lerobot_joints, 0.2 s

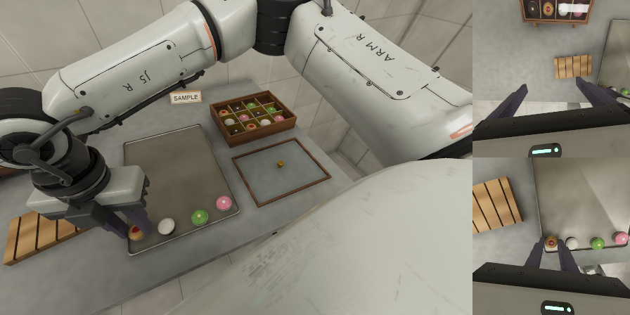R joints 107 5 -103 99 -75 76 116, 362 48 32, 0 0 -100, -41 -91 0, 34. L joints 129 45 -113 85 -64 98 -144, 484 290 202, 0 0 -100, 0 -100 0, 128. Torso joints 284. Head -33 49. Camera 135 -43 410, 55 -36 -76, -55 -84 0
{"right_j1.pos": 107.0, "right_j2.pos": 4.5, "right_j3.pos": -102.6, "right_j4.pos": 99.4, "right_j5.pos": -74.7, "right_j6.pos": 76.4, "right_j7.pos": 115.7, "right_grip.pos": 27, "left_j1.pos": 129.1, "left_j2.pos": 45.4, "left_j3.pos": -113.2, "left_j4.pos": 85.0, "left_j5.pos": -64.1, "left_j6.pos": 98.3, "left_j7.pos": -144.0, "left_grip.pos": 100, "t1.pos": 284.5, "pan.pos": -33.4, "tilt.pos": 49.2}

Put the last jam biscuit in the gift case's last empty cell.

{"right_j1.pos": 108.7, "right_j2.pos": 6.9, "right_j3.pos": -101.2, "right_j4.pos": 99.9, "right_j5.pos": -72.8, "right_j6.pos": 78.3, "right_j7.pos": 115.0, "right_grip.pos": 26, "left_j1.pos": 129.1, "left_j2.pos": 45.3, "left_j3.pos": -113.2, "left_j4.pos": 85.0, "left_j5.pos": -64.1, "left_j6.pos": 98.3, "left_j7.pos": -143.9, "left_grip.pos": 100, "t1.pos": 284.5, "pan.pos": -33.4, "tilt.pos": 49.2}
